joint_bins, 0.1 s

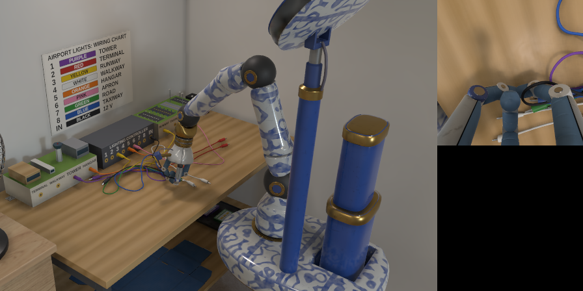R joints -12 11 -12 125 20 42 35, 428 53 24, 7 19 -98, 65 -76 -10, 12, tips 0 6 134, 6 14 135, 18 -10 95. Torso joints 394. Base. Camera -513 1217 960, 49 -74 -46, -82 -57 4

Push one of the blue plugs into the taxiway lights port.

123 127 129 127 121 131 137 22 128 128 129 128 128 128 128 128 128 128 128 128 128
